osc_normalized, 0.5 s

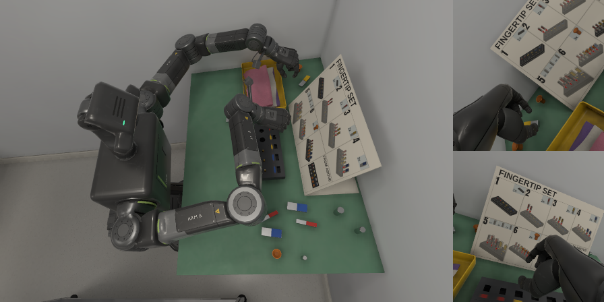R 536 137 128, 23 25 -94, 95 -29 15, 16, tips 15 25 124, 15 68 125, 6 44 74, -10 40 66, -22 40 59. L 624 360 125, 22 5 -97, -90 40 -18, 11, tips 15 -28 125, 15 -65 126, 6 -43 74, -10 -40 66, -22 -39 59. Base. Camera 394 -324 846, -9 46 -89, 99 -9 -14

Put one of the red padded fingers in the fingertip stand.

[-0.185, -0.275, 0.051, -0.016, 0.049, 0.529, 0.66, 0.000, 0.000, 0.000, 0.000, 0.000, 0.000, 0.000, 0.000, 0.000, 0.000, 0.000, 0.000, 0.000, 0.000, 0.000, -0.045, -0.018, 0.002, -0.062, -0.039, -0.111, 0.76, 0.000, 0.000, 0.000, 0.000, 0.000, 0.000, 0.000, 0.000, 0.000, 0.000, 0.000, 0.000, 0.000, 0.000, 0.000, 0.000, 0.000, 0.000]
